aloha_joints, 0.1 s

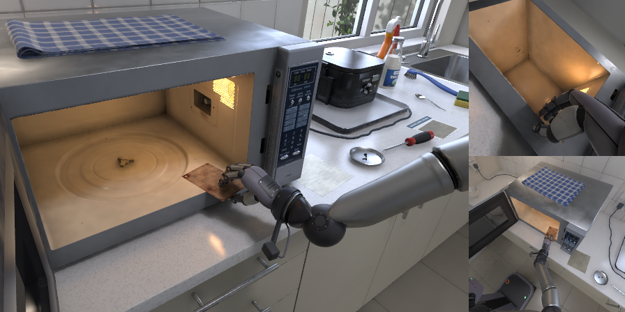R joints 94 58 51 112 -43 54 -46, 582 -141 55, 79 18 -59, 57 13 81, 15, tips 13 25 105, 18 52 105, 4 53 105, -10 53 102. Torso joints 792. Camera 139 194 472, 67 -52 -52, -59 -81 5
[1.644, 1.009, 0.882, 1.957, -0.759, 0.949, -0.797, 0.19, 0.013, 0.025, 0.105, 0.018, 0.052, 0.105, 0.004, 0.053, 0.105, -0.010, 0.053, 0.102, 0.792]

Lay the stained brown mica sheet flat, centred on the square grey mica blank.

[1.639, 1.010, 0.889, 1.956, -0.758, 0.946, -0.801, 0.15, 0.012, 0.026, 0.105, 0.018, 0.051, 0.105, 0.004, 0.052, 0.104, -0.010, 0.050, 0.102, 0.792]
